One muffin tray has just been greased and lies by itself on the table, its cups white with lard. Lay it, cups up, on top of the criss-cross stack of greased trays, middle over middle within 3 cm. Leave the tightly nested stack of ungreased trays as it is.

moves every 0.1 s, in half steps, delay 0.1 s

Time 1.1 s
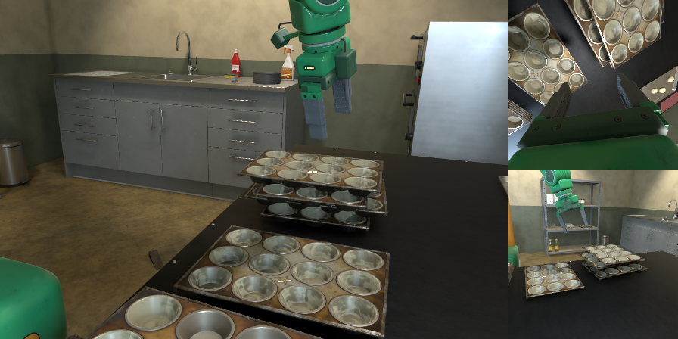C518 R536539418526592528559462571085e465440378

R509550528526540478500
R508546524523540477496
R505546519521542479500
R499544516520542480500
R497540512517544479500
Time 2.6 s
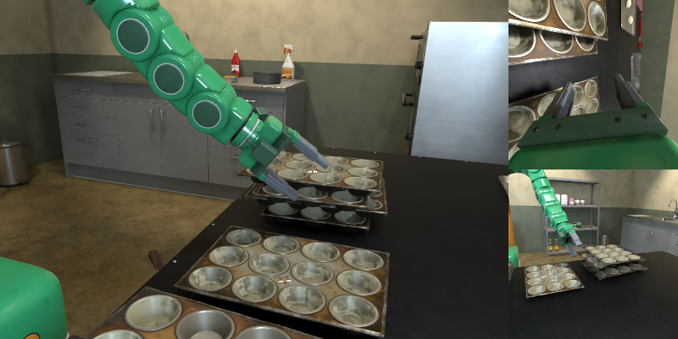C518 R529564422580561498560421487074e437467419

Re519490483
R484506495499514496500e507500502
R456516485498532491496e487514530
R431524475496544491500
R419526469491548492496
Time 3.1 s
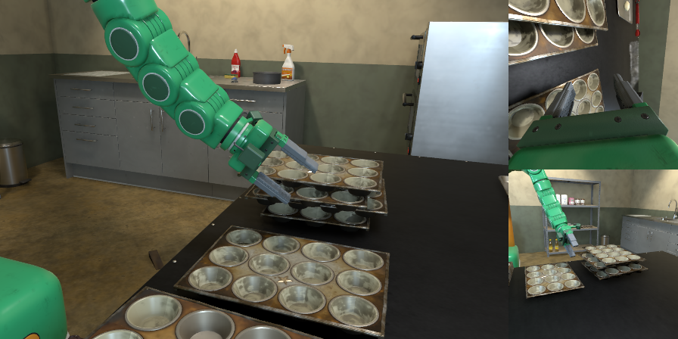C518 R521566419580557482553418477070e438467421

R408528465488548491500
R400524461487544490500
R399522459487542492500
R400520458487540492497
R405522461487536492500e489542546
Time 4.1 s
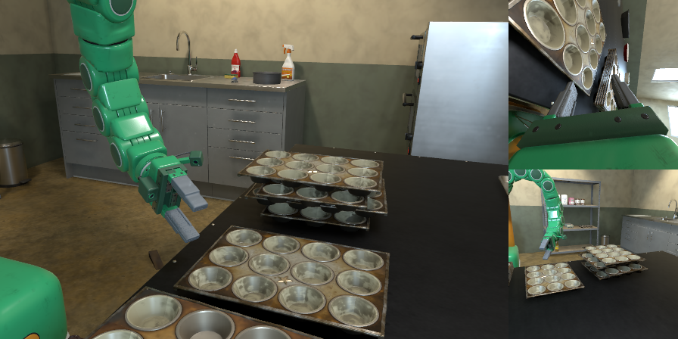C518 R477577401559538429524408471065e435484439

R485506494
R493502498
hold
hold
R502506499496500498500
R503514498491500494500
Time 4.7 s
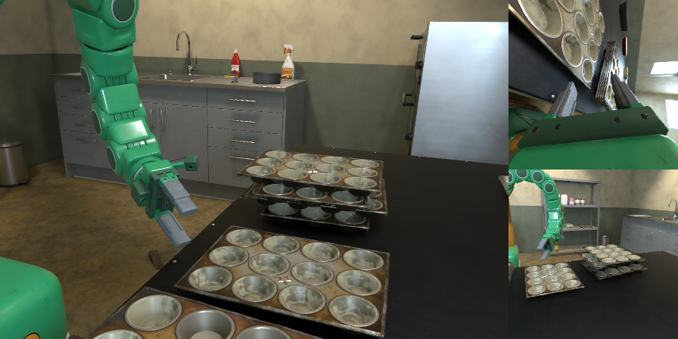C518 R475578400557538427523407470065e435485440

R505522494486500488500
R507528490481500485500
R512528486482500486500
R516520485487500490500
R519510483492500496500
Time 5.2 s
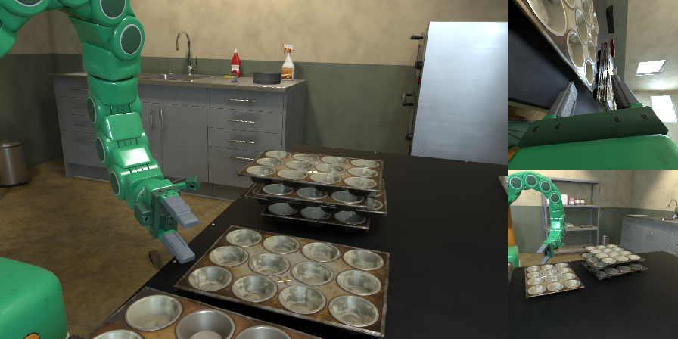C518 R477584398560520423512402484065e435504452

R523502480
R524500479
R524500479
R525500481
R522500483
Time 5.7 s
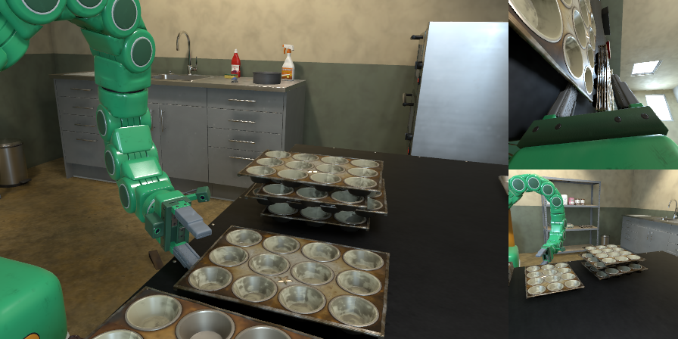C518 R484585392560518422511402486065e441506449

R518500487
R511498492
hold
hold
hold
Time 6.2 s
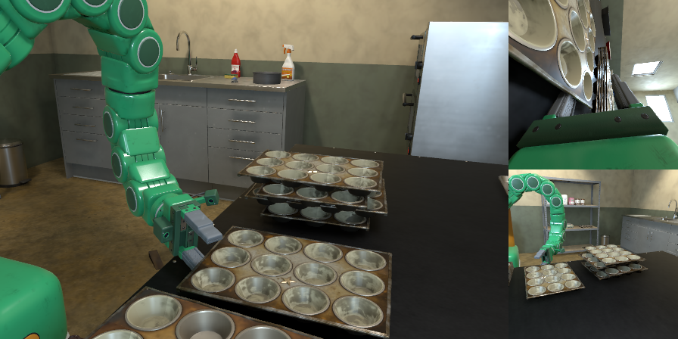C518 R487585390560518422512402486065e443506447

R500500500500500497460
R500500500500500497460
R500498500500500500460
R500498500500500500460
R500500500500500500470
hold
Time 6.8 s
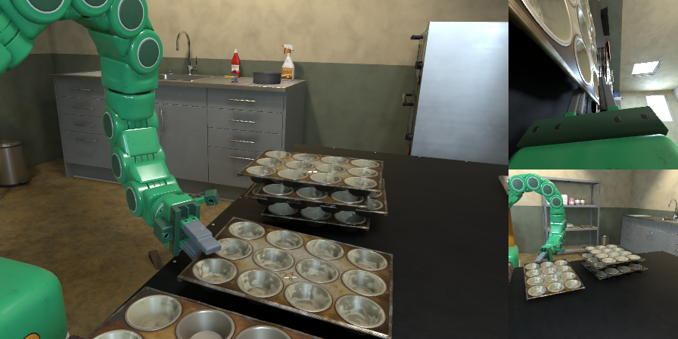C518 R487585390561517422510401487011e443506448

hold
hold
R500494500500500500500
R500486500499500496500
R500472500494500489500
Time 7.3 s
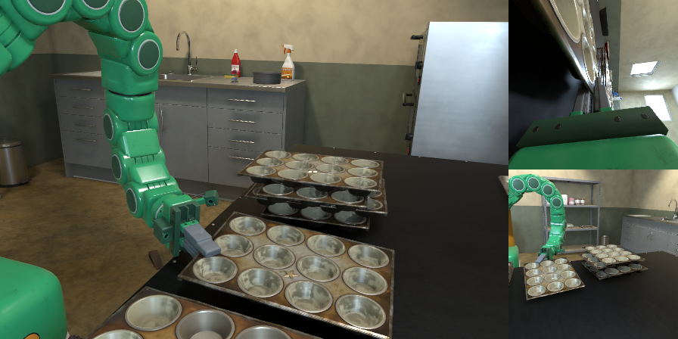C518 R487585390561515422510401488009e443507448

R500456500488500481500
R499442498485500476500e481510517
R497432500481500475500e474510522
R498428501482500476500e463502523
R498428501488500481500e459486516
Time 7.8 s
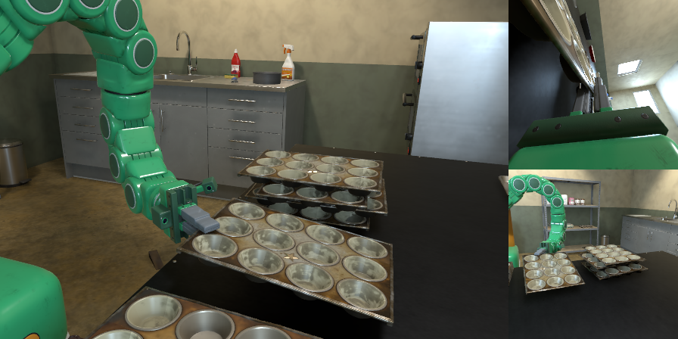C518 R487571390561495421493400500010e437506452

R497436500493500488500e462476506
R497454500e470478503
R500474500e481488502
R500488500e492500503
R500496500
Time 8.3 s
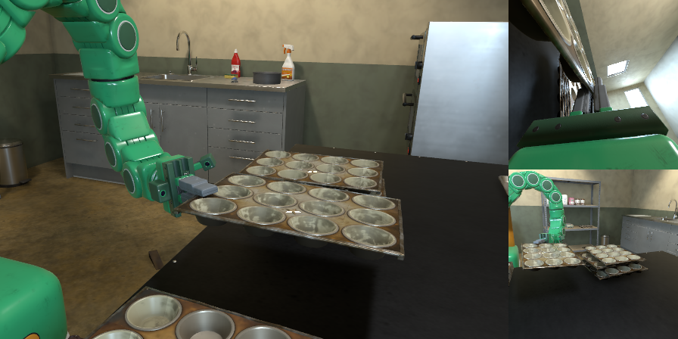C518 R487559390561489422487401504010e431501452

hold
R500498500499500496500
R506498501500498493500
R514498505500496493500
R529498508501490494500
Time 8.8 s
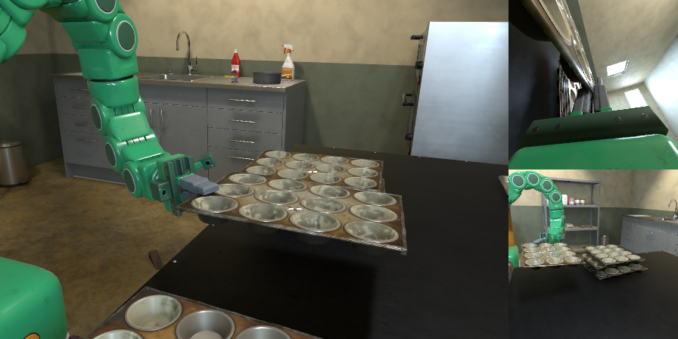C518 R488558390562488422486401504010e430501452

R547498512502484493500
R568496516501476492500
R584494521503470490500
R593494527504466489500
R599492528504464489500
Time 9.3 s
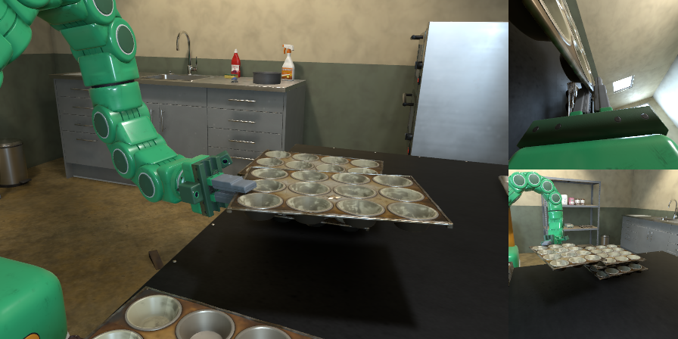C518 R508558395578487439481402498010e430506451

R597496529503464490500e497538490
R593494533504464492500e496542488
R589494538504460492500
R583494543504458492500
R574494547502458493500
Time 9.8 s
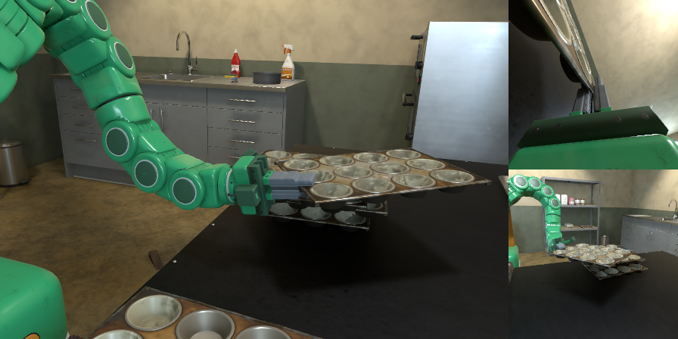C518 R533558405594484471480403488010e429518447

R569494551502458496500e514538472
R562494551500458497500e540512470
R556494553502456496500e559500468
R548494554502454496500e562498466
R538494554502454496500e562496463
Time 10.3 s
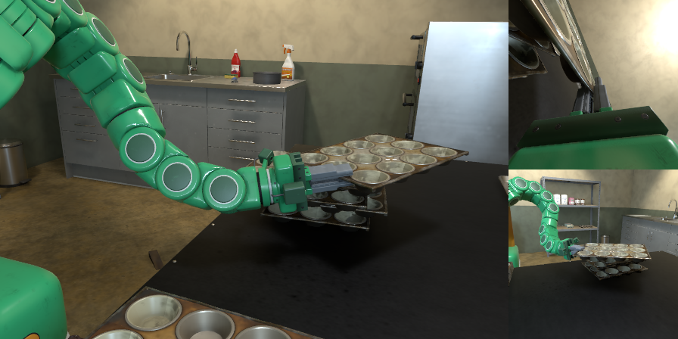C518 R549557419598484512487403482010e439523438

R524496552502456496500e552502463
R510496550503456498500e552496463
R498496550503454498500e551494461
R488496544505454496500e544502462
R481498537503456498500e544500459
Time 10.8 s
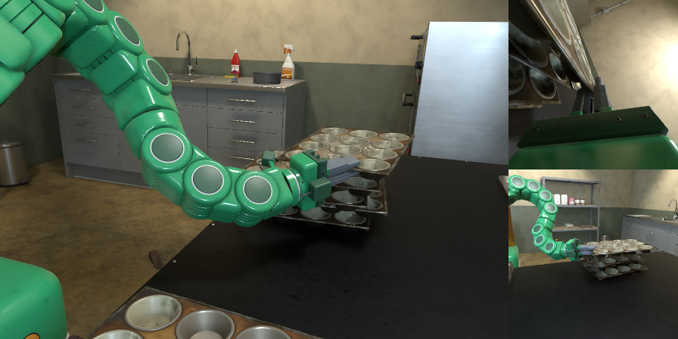C518 R552558432587485548495402479010e450523430

R476500531502460499500e544492459
R475504524500468500500e539490463
R481510517498476501500e534490469
R487514510496484501500e526490475
R492514503496492501500e516492485
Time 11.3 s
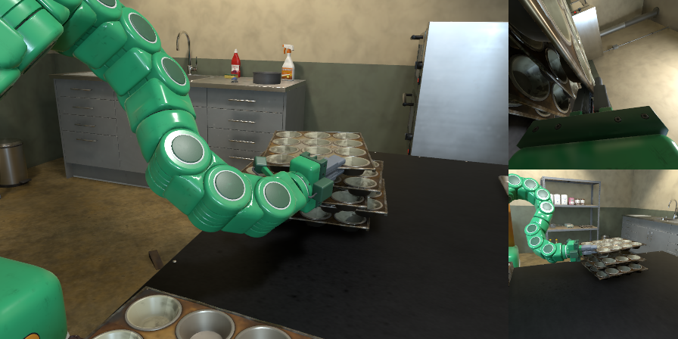C518 R546560439568488573502402482010e460522420

R497516500496498501500e510492493
R500514500496500501500e508492494
R500510500497498502500e510490493
R500506500e510488493
R500502500498500501500e508490494
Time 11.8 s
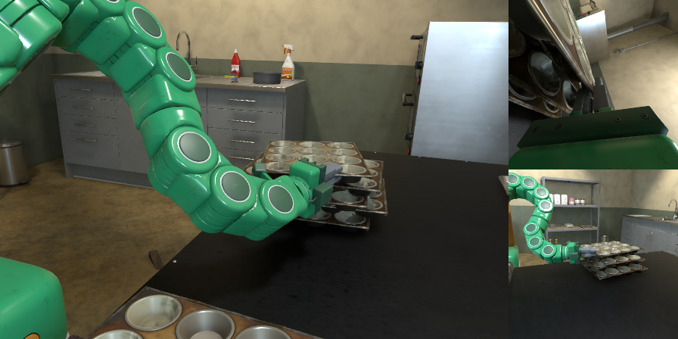C518 R545564440566494575504401488009e464519417

hold
R500498500503500500500
hold
hold
R500498500501500502525
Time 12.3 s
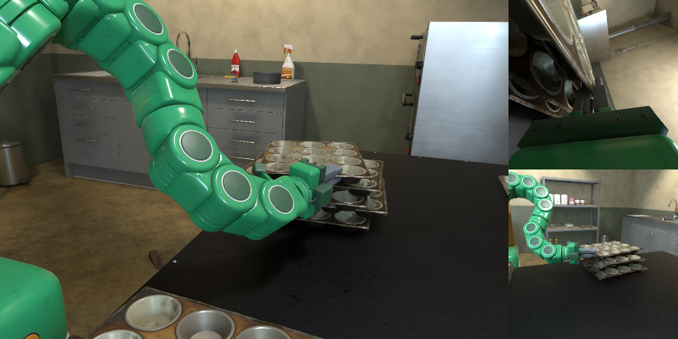C518 R545565440566495575505401489009e464518417

hold
hold
hold
hold
hold
R498500497497500500500
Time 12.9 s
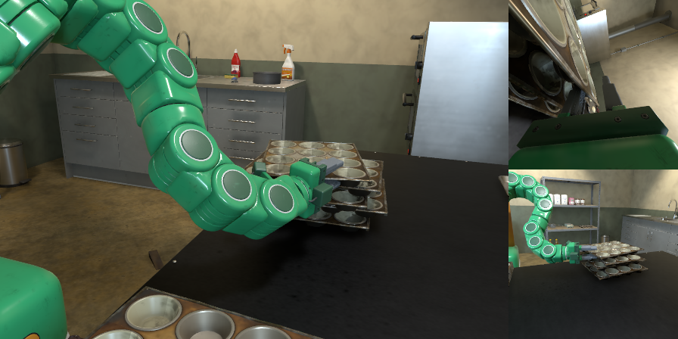C518 R545564440566495575505401488034e464518417

R497500492492500503500
R499502486489502506500e508460481
R498502481488502507500e541422451
R492496486486500508500e546410438
R489494488486498508500e524428452
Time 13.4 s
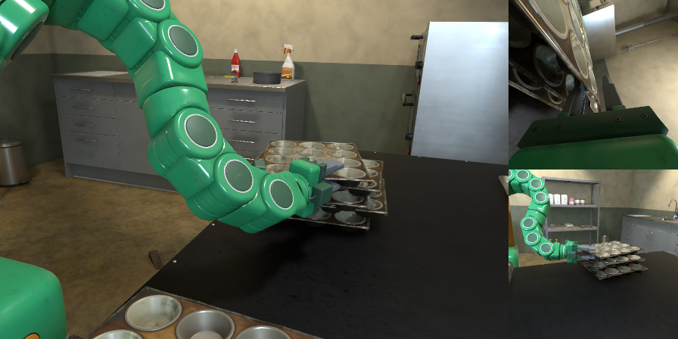C518 R544565436567505574510401498034e469504408

R489498486483498508500e505442464
R486498475477500513500e490432467
R484496469471500517512e470428477
R485492471467498520500
R486484475467498520533
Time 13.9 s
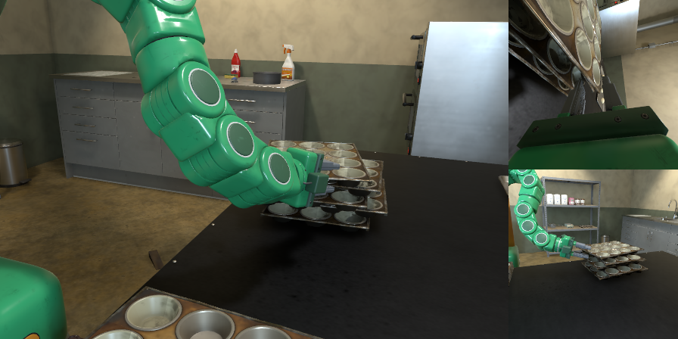C518 R540564430563530571523405520046e465487401

R487480477470498520500
R490472480471498522526
R491472482471498522500
R492472483475500517513e478436484
R494482485481500512500e484458489
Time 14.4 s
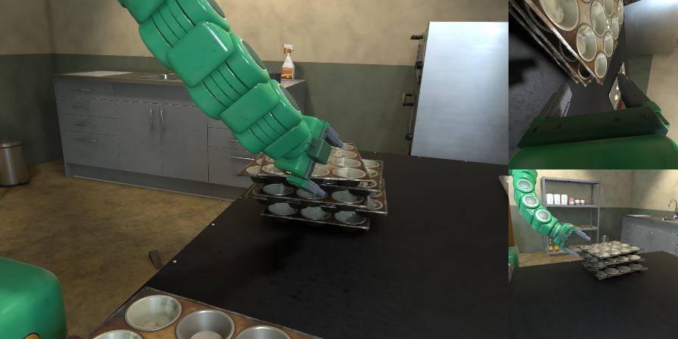C518 R537557424554558561539419543094e457467396

R495488494490500507500
R498496497495500504500
hold
hold
hold
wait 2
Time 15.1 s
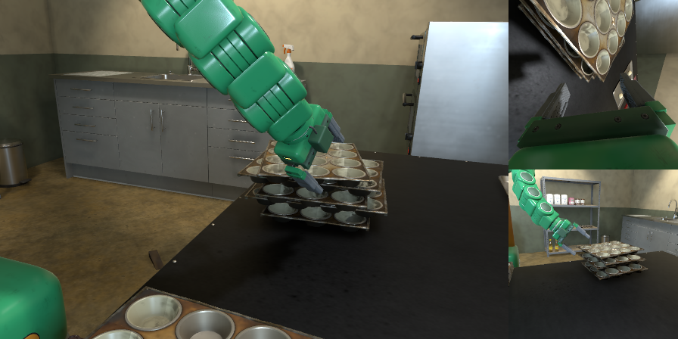C518 R536556423552563558541422548094e456464395

R500498500
hold
hold
hold
hold
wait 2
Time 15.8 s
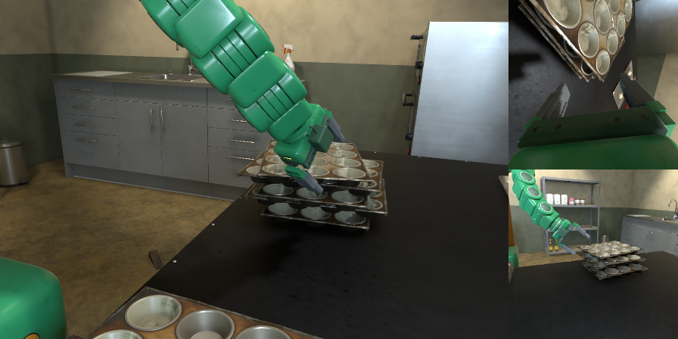C518 R536556423552563558541422548094e456464395

hold
hold
hold
hold
hold
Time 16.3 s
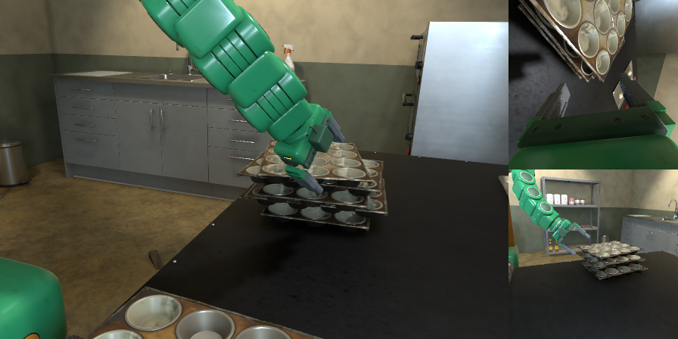C518 R536556423552563558541422548094e456464395

done
